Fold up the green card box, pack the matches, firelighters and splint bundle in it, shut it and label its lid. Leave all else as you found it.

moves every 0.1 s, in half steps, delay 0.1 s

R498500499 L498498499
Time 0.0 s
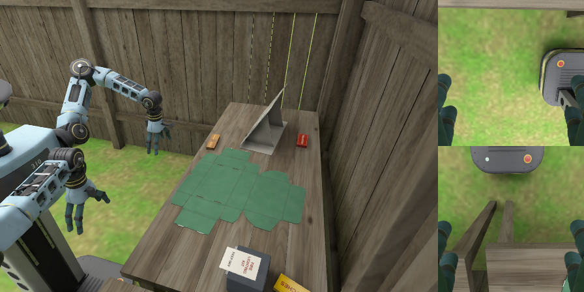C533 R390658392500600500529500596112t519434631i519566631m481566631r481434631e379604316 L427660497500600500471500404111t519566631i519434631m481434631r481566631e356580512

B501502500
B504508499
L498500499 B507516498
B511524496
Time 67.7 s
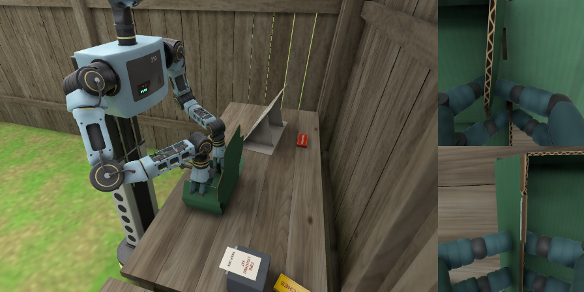C533 R480671428498600494534507594000t519494607i519508609m481508609r481494607e416619394 L502691490516598493537500593000t518491620i519477630m481493625r481507625e452630558

hold
R504508515
hold
Rt500508496i500483482m500483482r500512491
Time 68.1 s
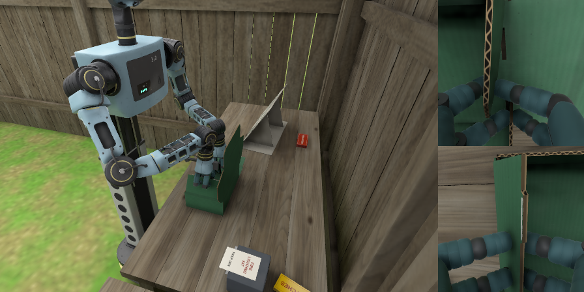C533 R483670435496599488533512593000t519494607i519508609m481508609r481494607e422620399 L503691491516598493537500593000t518491620i519477630m481493625r481507625e452630558

hold
Rt500506497i500486486m500486485r500510493
R502506504t500503499i500494495m500494495r500504498
R502502504t500499500i500501500m500501500r500499500
R502480506t500497500i500503500m500503500r500497500
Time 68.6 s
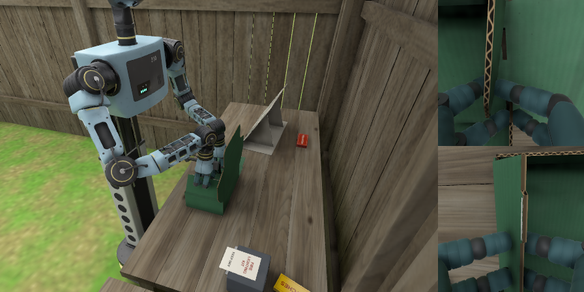C533 R483670435496599489533512593000t519494607i519508609m481508609r481494607e422620399 L503691490516598493537500593000t518491620i519477630m481493625r481507625e452630558

R501456508t500495500i500505500m500505500r500495500
R497440499506500499500t500486501i500516499m500516499r500483501
R490440482512500497500t500483501r500483501
R477462442525500492500t500488501i500511499m500511499r500487501
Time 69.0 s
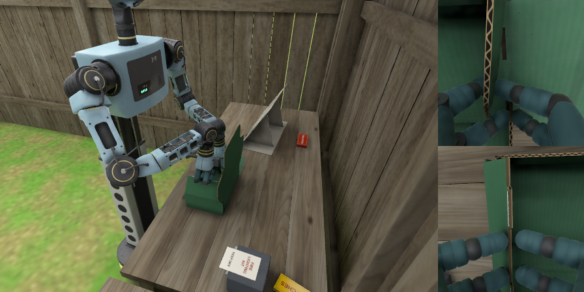C533 R483665436496599490533511594009t519488607i519513610m481514610r481488607e423620399 L503691490516598493537500593000t518491620i519477630m481493625r481507625e452630558

R463484403536500489500t500495501m500504499r500494501
R452502373546500485500t500499501i500501500
R449508361549500483500
R449512361550500481500
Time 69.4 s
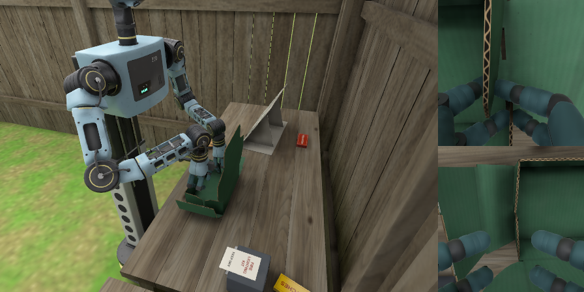C533 R479661425501600507534493594032t519476609i519524609m481524609r481476609e410617388 L503691491516598493537501593000t518491620i519477630m481493625r481507625e452630558

R452520368549500481500
R465548398546502480500
R477578431544502481500
R492588477537502484500
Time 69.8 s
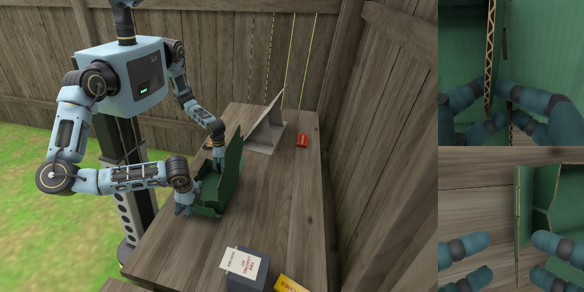C533 R472665404511593535531464588032t519476609i519524609m481524609r481476609e390607378 L502691490516598493537500593000t518491620i519477630m481493625r481507625e452630558

R504580514529502487500
R516554548518502492500
R523532569513500494500
R527514582507500497500
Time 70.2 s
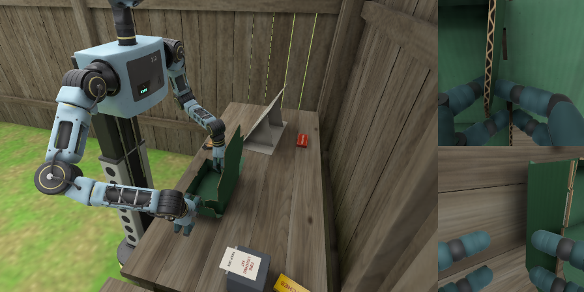C533 R472677404518584551529446579032t519476609i519524609m481524609r481476609e388611382 L502691490516598493537500593000t518491620i519477630m481493625r481507625e452630558

R528508586507500497500
R528506586509500496500
R529504583511500495500
R528504581513500494500
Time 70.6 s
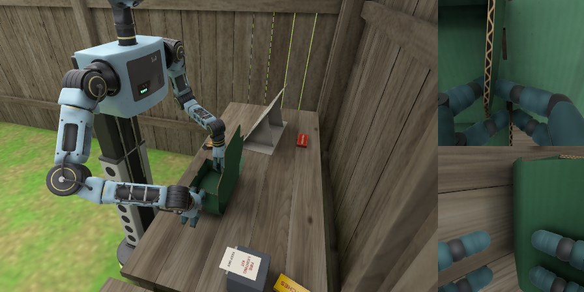C533 R476680416519581555528442576032t519476609i519524609m481524609r481476609e391616386 L502691490516598493537500593000t518491620i519477630m481493625r481507625e452630558

R527504578513500494500
R524504572513500494500
R521504565
R515512550491500504500
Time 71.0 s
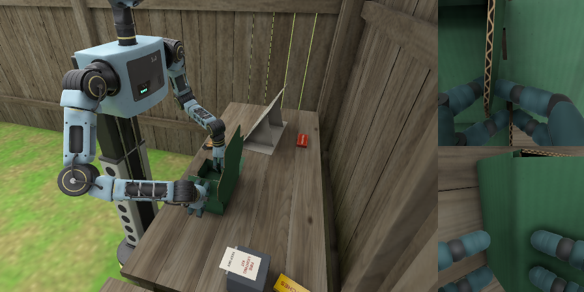C533 R481680429521576561526435572032t519476609i519524609m481524609r481476609e395620391 L502691490516598493537500593000t518491620i519477630m481493625r481507625e452630558

R509522535470500511500e528514519
R505536522449500518500m500501501
R504546514437500521500
R502552506433500522500i500502502
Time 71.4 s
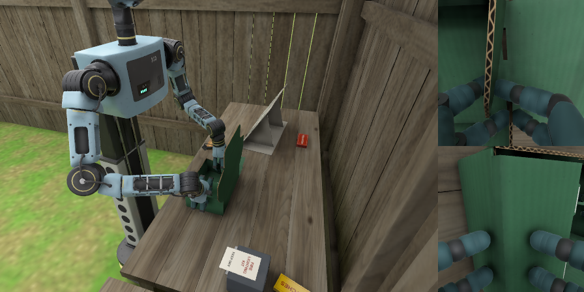C533 R482683435518583553528444578031t519476609i519523608m481523608r481476609e399622394 L502691490516598493537500593000t518491620i519477630m481493625r481507625e452630558

R501556502435502521500
R499552498446514521500m500500501
R498548494458526518500r500501500
R496538491470540515500m500500501
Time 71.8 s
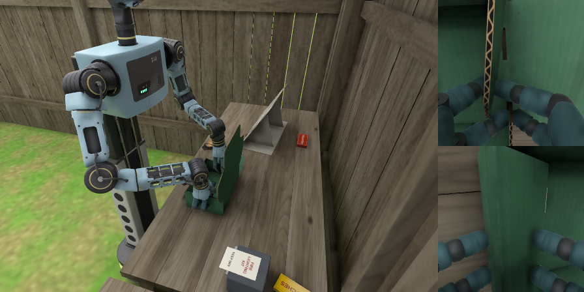C533 R482692435507597522534477591033t519475609i519525610m481525609r481475609e407624399 L503691490516598493537500593000t518491620i519477630m481493625r481507625e452630558

R495532489478548514500t500501500i500499499
R494526485479540511500m500499501
R492520482478524509500m500497499r500502499
R493516483481512506500t500503499i500496499m500494498r500505498
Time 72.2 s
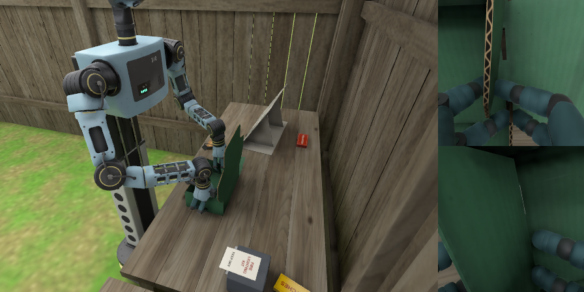C533 R482697433502600507554493584033t519475609i519525610m481525610r481476609e411626404 L503691491516598493537500593000t518491620i519477630m481493625r481507625e452630558

R494510485t500504498i500495498m500493497r500506497
Ri500496499m500495498r500504499
Rt500501500i500499500m500497500r500501500
Rt500499501i500502501m500499500r500498501
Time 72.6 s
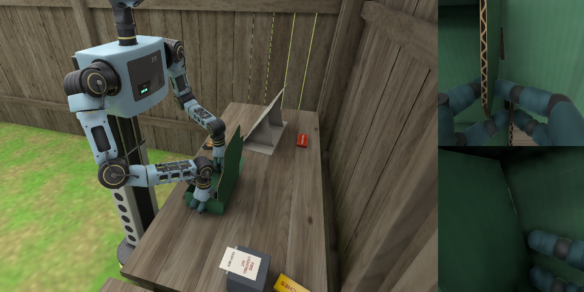C533 R482699432500600499558501581027t519478608i519521608m481523608r481481607e412627405 L503691491516598493537501593000t518490620i519477630m481493625r481507625e452630558

Ri500503501r500497501
hold
Rt500503498i500497498m500494498r500503498
Rt500506496i500491495m500489495r500508495
Rt500508495i500488493m500486493r500511493
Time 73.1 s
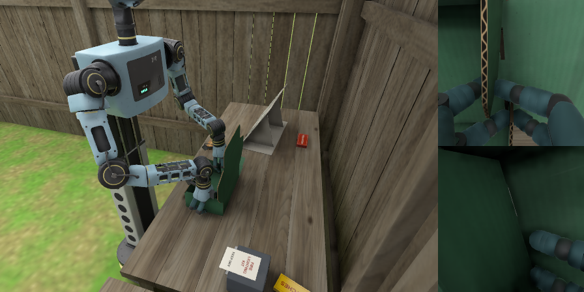C533 R482699431500600498558501581027t519478608i519522608m481524608r481480607e412627405 L503691491516598493537501593000t518490620i519477630m481493625r481507625e452630558

R496502495501500502500i500491496r500508496
R497504497t500509496i500494497m500487494r500507498
R498506496t500509496m500487494r500505500
R498508496
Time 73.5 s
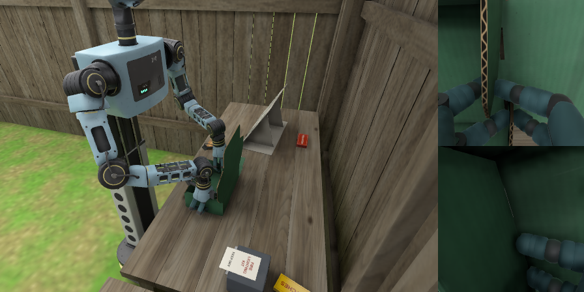C533 R481699431499600498558502582014t519481607i519511603m481520607r481490602e412627405 L503691490516598493537501593000t518490620i519477630m481493625r481507625e452630558

R499512498i500499500
R499514498t500507497
R497518499
R497520499
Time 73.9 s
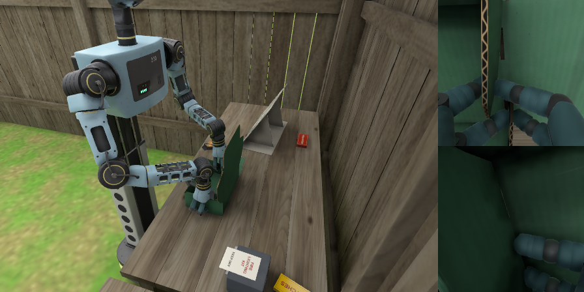C533 R481700431499600498557502582012t519482607i519510603m481517607r481491603e412626405 L503691490516598493537500593000t518490620i519477630m481493625r481507625e452630558

R498524501
hold
hold
hold
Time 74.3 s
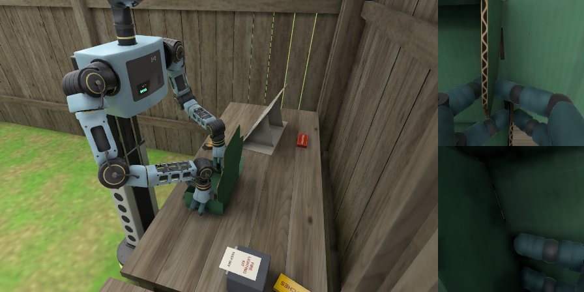C533 R481700431500600498557502582011t519482607i519510603m481514606r481491603e413626406 L503691490516598493537500593000t518490620i519477630m481493625r481507625e452630558

hold
R498514501
R498506501
R498500501
R498494501
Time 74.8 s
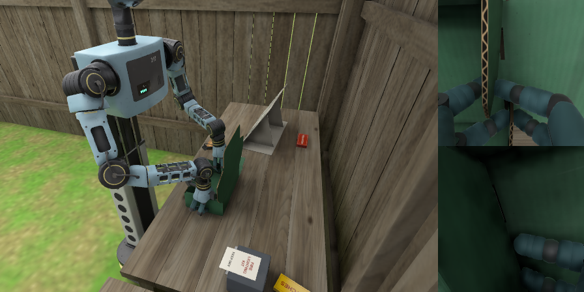C533 R481700431499600498557502582011t519482607i519510603m481514606r481491603e413627406 L503691490516598493537501593000t518490620i519477630m481493625r481507625e452630558

R498492501
Rt500509496i500497500m500491495r500504499
hold
Rt500509496m500490494r500504499
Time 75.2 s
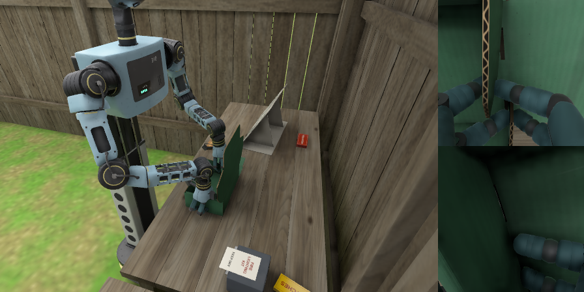C533 R481699431499600498557502582009t519483608i519509603m481514607r481492603e412627405 L503691490516598493537500593000t518490620i519477630m481493625r481507625e452630558

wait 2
Rm500489492
Rt500509494i500499499m500487490r500504497
hold
R501502502
R501506502
R501508502
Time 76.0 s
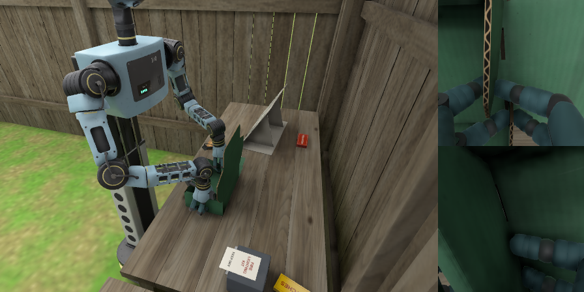C533 R481699431499600499557502582006t519484608i519507602m481515608r481494604e412626405 L503691490516598493537500593000t518490620i519477630m481493625r481507625e452630558

R501510502
R501514502t500508495i500500501m500488492r500503498
R501516502
R501520502m500488492
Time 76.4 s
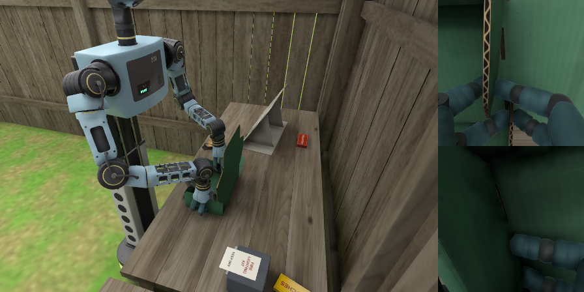C533 R481700431499600499557501582006t519485608i519507602m481514607r481494603e412626405 L503691490516598493537500593000t518490620i519477630m481493625r481507625e452630558

R501522502i500499499
Rt500509495i500498499
R501522502r500504498
hold
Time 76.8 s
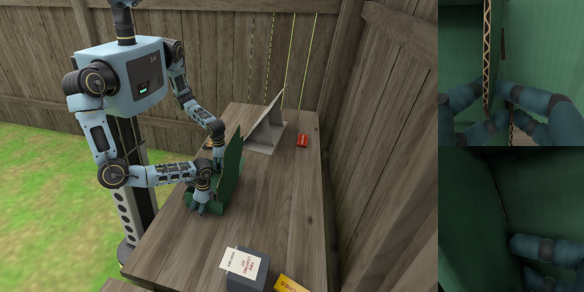C533 R481700431500600499557501582006t519485607i519507603m481514607r481494603e412626405 L503691490516598493537500593000t518490620i519477630m481493625r481507625e452630558

hold
R500524500498504501500
R500524500496504502500t500507496i500501500m500490494r500502499
R499526498t500507497i500502501m500491495r500501500
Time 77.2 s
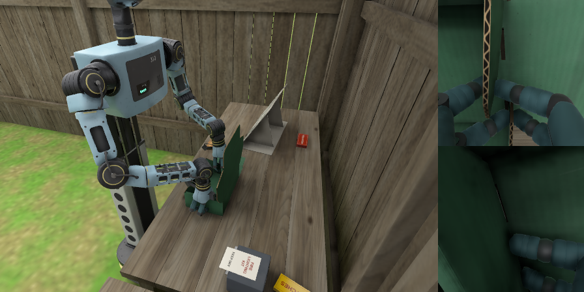C533 R481700431500600499557501582005t519485607i519506603m481514607r481494603e412626405 L503691490516598493537500593000t518490620i519477630m481493625r481507625e452630558

R499528498494506502500t500506497m500492495
Rt500506498i500502502m500492496r500500501
R498528496494504502500
Rt500505498m500492496
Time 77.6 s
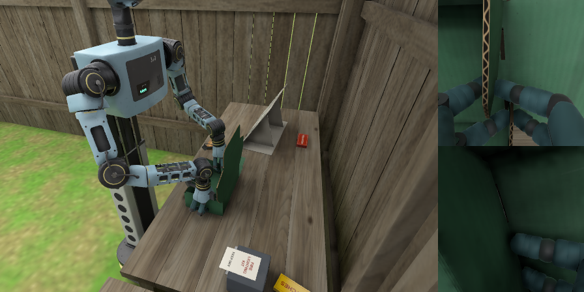C533 R481700430499600497557503582007t519485607i519508603m481515607r481493603e413626406 L503691490516598493537500593000t518490620i519477630m481493625r481507625e452630558

Ri500501500
hold
Rm500493497r500500501
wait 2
Rt500503499m500496498 L496506491t500493495i500511497m500506497r500494497
R497524499t500501500m500500499r500500499 L492504482t500501500i500501500m500501500r500501500
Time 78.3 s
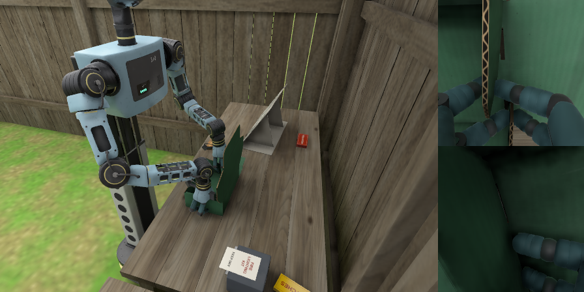C533 R481701430499600496557504582008t519485607i519509604m481515607r481493605e413627406 L503691491516598493537501593000t518490620i519477630m481493625r481507625e452630558

R497522499t500498500i500502500m500502500r500498499 L491504473t500503500i500498501m500499502r500501502
R497518499499504503500t500496500i500504500m500504500r500496499 L489496470503500501500t500505501i500497502m500497504r500503504
R497498499t500491503i500513503m500509503r500485503 L493458475505498511500t500515500i500485503m500481508r500518508
R497470499499500503500t500489504i500514505m500512504r500484505 L498416479509496522500t500542502i500463502m500451508r500549507
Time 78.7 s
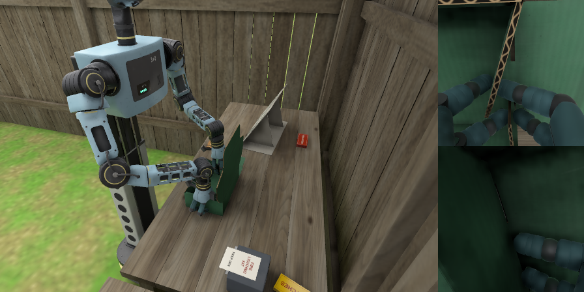C533 R481701430499600496557504582011t519483607i519510604m481517607r481492604e413627406 L501691488516598494537500593001t518493620i519475631m481492626r481509626e452631555

R498434501501488502500t500492503i500512505m500508503r500486505 L491394473509494527500t500551510r500548504
R497398503504474498500t500497501i500508504m500504502r500492504 L475398461511494526500t501558510i500473498m500461500r500539499
R492376506508464499500 L451426436t501538507i500486497m500478496r500521496
R487372501513464501500 L434464417t501520501m500487496
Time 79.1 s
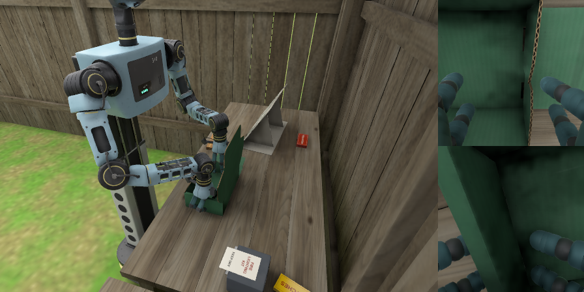C533 R481693431499600497553504584034t519474610i519524609m481526610r481476609e412626403 L500678483505600498534500594086t518544631i519442634m481448636r481554635e456632548

R484392487522488506500r500499501 L442520427502500506500t500507498i500496498r500506497
R481418471531518511500 L461570449m500496498r500503498
R478442459538542517500 L479608476t500502499r500502499
R477452456541556519500r500499500 L490620491
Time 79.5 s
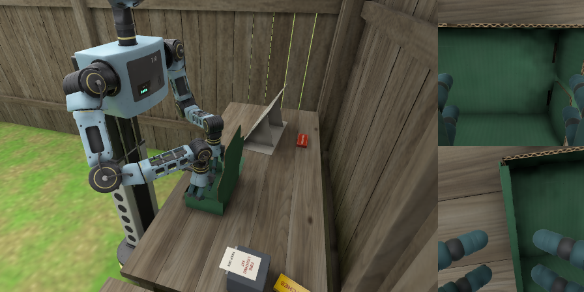C533 R479675429497600507546495589035t519474610i519526610m481526611r481474610e410623397 L491677472500600501533499594111t519565631i519435631m481435632r481565632e456632539

R473458453544560520500 L496604500i500499500r500501500
R475460452544562520500 L497576503497500499500m500499500
R477464451542564521500 L497554503
R484468452542564521500 L499542503
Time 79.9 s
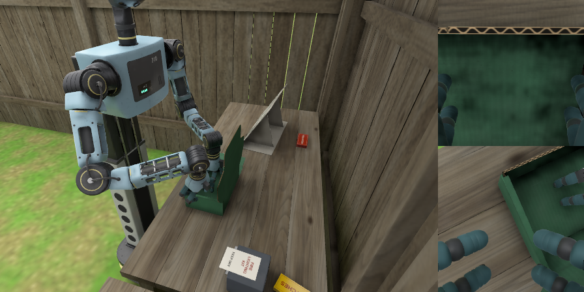C533 R475668423493595531572483568036t519474610i519526610m481526611r481474611e404622394 L490694470500600501533499594111t519566631i519434631m481434631r481566631e455632538

R494476455542564521500e477506508 L499528503
R507484456544564520500
R519492457544564520500 Li500501500
R525498457542564521500 Lm500501500
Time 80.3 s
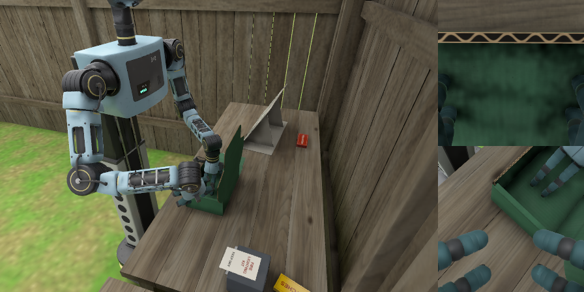C533 R474663416498584554592480534036t519474610i519526610m481526611r481474611e400622394 L490697470500600500533500594111t519567631i519433631m481433631r481567631e455632538

R529500457542564521500 Lt500498501
R530502459541564519500 Lr500498501
R531502461541564519500 L500518504
R527502462538562518500 Li500501501
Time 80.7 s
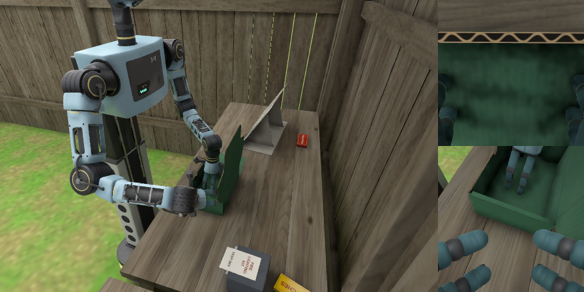C533 R478662409512570571599488495036t519474610i519526610m481526611r481474611e401624396 L490697470500600500533500594111t519567631i519434631m481434631r481567631e455632538

R521500473530544513500 Lt500497501r500497501
R513500484517526508500
R507500495
Li500502501m500501501r500497501
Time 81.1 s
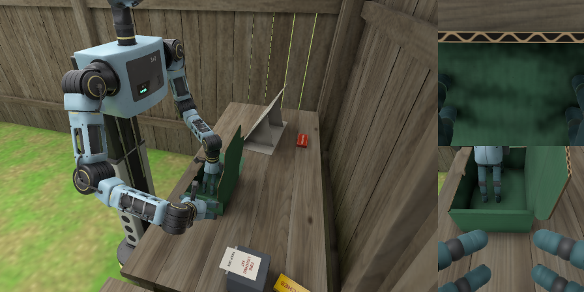C533 R482662404526558577595500468036t519474610i519526610m481526611r481474611e401625398 L490697470500600500533500594111t519567631i519433631m481434631r481567631e455632538

Lt499497501
Lm500502501r500496501
Lt499497502
Li500503501r500496502
R503500501 Lt500496502
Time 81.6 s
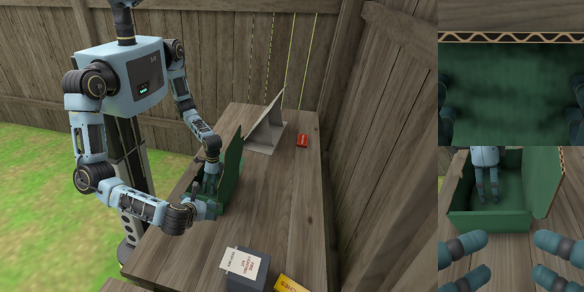C533 R482662404527557577594501466036t519474610i519526610m481526611r481474611e401625398 L490697470500600500533500594111t518567631i519433631m481433631r481567630e455632538

R504500500
Lm500502501
hold
hold
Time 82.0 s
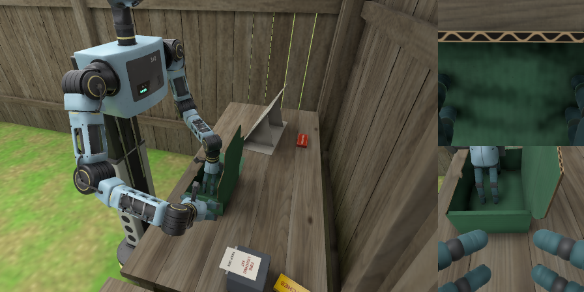C533 R483662404527558577594500466036t519474610i519526610m481526611r481474611e401625398 L490697470500600500533500594111t518567631i519433631m481433631r481567631e455632538

Rt500499501i500501501r500500501 Lt500496501i500503502
Rt500495507i500506507m500505507r500495507 Lm500503501
Rt500483516i500518516m500517516r500483516 Lt500495501r500495502
Rt500470520i500531520m500531520r500469520 Li500504502
Rt500466513i500531515m500531515r500469515
Rt500477506i500526507m500526507r500474507 Lt500496502m500503502
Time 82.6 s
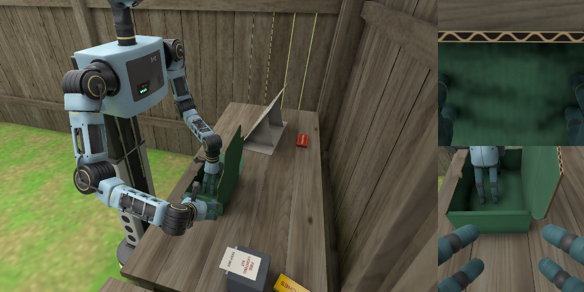C533 R483662404527558577594500466066t519458626i519540624m481540624r481460624e401625398 L490697470500600500533500594111t519566631i519433631m481433631r481567631e455632538

hold
Rt500496500 Li500505501
hold
R502500506 Lm500504501
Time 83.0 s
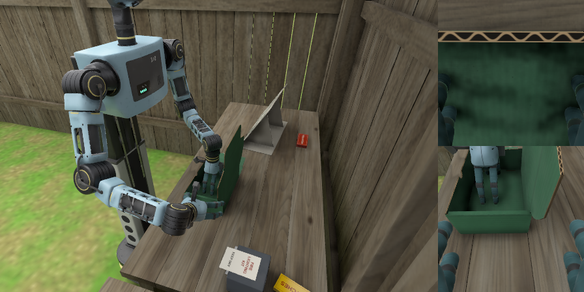C533 R483662404527558577594500466112t519435631i519565631m481565631r481435631e401625398 L490697470500600500533500594111t519566631i519433631m481433631r481567631e455632538

R505500526 Lt500495502
R504500550 Lr500494502
R487500560
R465500556
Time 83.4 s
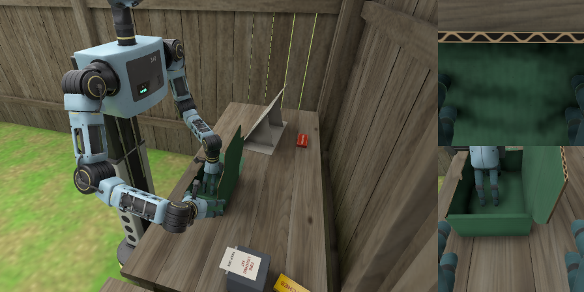C533 R483662407527558577594500466112t519434631i519567631m481566631r481434631e401625400 L490697470500600500533500594111t519567631i519434631m481434631r481567631e455632538

R446500547 Li500505502
R436500545
R437502551i500499500
R445500560
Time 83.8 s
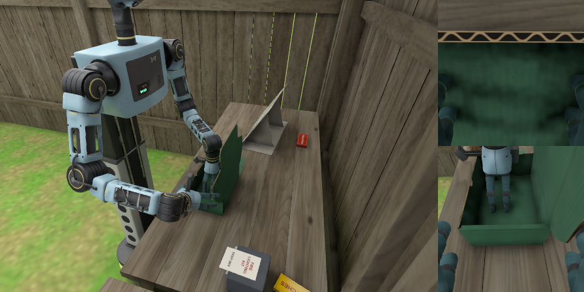C533 R476662415528558577594500466112t519434631i519568630m481566631r481434631e391627404 L490697470500600500533500594111t519566631i519433630m481433631r481567631e455632538

R467500571i500496501 Li500505503m500504502
R488500579500500500500i500494503 Lt500494503
R510500583500506500500i500492503e484512548 Lr500493503
R525500583500514500500i500492504
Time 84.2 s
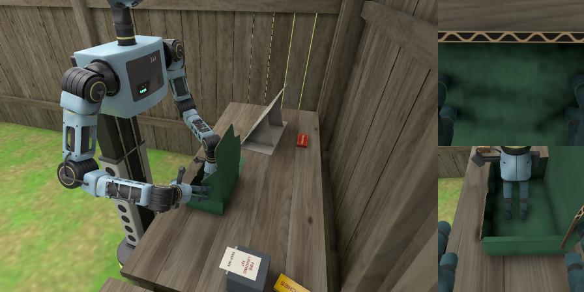C533 R469662425528558577594500465112t519434631i519571629m481566631r481434631e383628409 L490697470500600500533500594111t519567631i519433631m481434631r481567631e455632538

R539500577502522499500i500492503 Li500506502
R550500570500526500500 Lt499494502
R559502562500530500500
R567500554500532500500 Lm500505501
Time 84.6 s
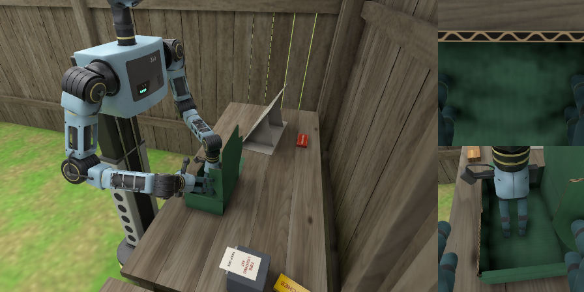C533 R474662437536558573590500456112t519434631i519566631m481566631r481434631e381630418 L490697470500600500533500594111t519566632i519434631m481434631r481566631e455632538

R568500541500530500500 Lt500494501
R565500529500528500500 Li500506502m500505502
R556500515500520500500i500499500 Lm500505502
R549500507500514500500i500501500 Lr500493502
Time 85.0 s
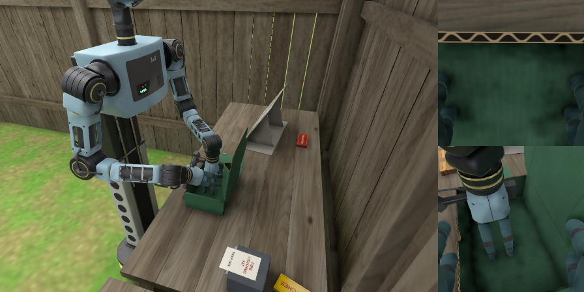C533 R484662444548558566581500441112t519434631i519562633m481566631r481434631e384632425 L490697470500600500533500594111t518566631i519433631m481434631r481566631e455632538

R535500500i500503499 Li500507502
R525500498i500504499
R518500497i500506498 Lt500495502
R514502496500502500500i500507498
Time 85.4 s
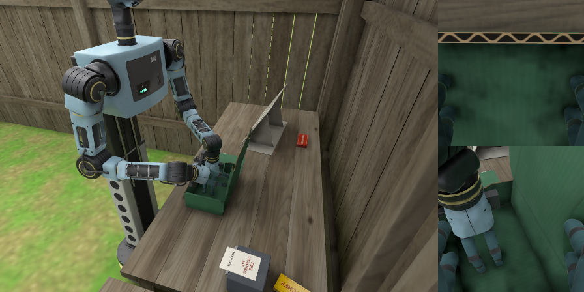C533 R491662445551558563577500437111t519434631i519561633m481566631r481434631e388632426 L490697470500600500533500594111t518566631i519433631m481433631r481566631e455632538

R513502494i500507497
R507502497500500500500i500507497 Lm500506502
R477500501500494500500i500507497 Li500508503
R444500507500488500500i500507497 Lm500506503
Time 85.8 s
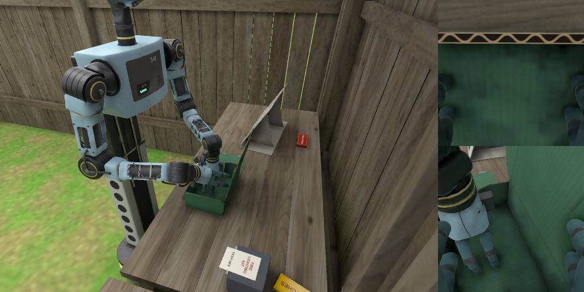C533 R492662444552558563577500436112t519434631i519563632m481566631r481434631e390633426 L490697470501600500533500594111t518566631i519433631m481433631r481566631e455632538

R416500512500482500500
R403502513500480500500i500504498e428482498
R398502516500478500500
R404502515501478502500 Lt500495503
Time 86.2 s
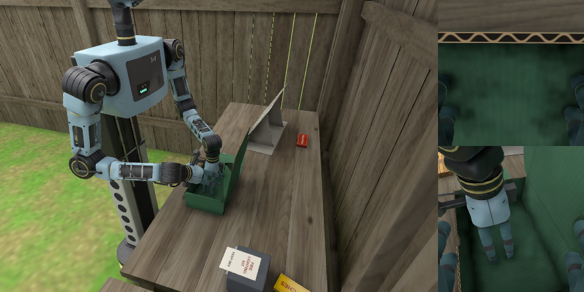C533 R481662446547558567582500442112t519434631i519569630m481566631r481434631e381631425 L490697470500600500533500594111t518566631i519434631m481433631r481566631e455632538

R429500511i500498501
R459500507i500497502 Lm500507502
Ri500496502
Li500507503
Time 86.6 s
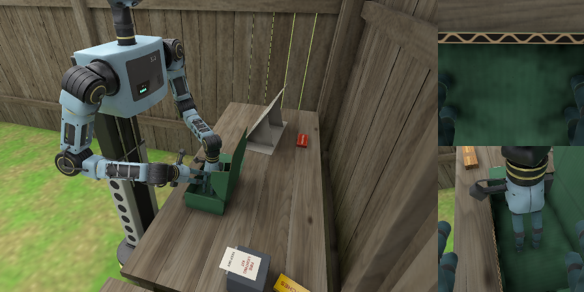C533 R469662447541558570586500450112t519434631i519569630m481566631r481434631e372628425 L490697470501600500533500594111t518566632i519434631m481434632r481566631e455632538

R501500502500498500500 Lr500493503
Lm500506502
Lt500494502
R497500499 L500512504t500491500i500510501m500509500r500490501
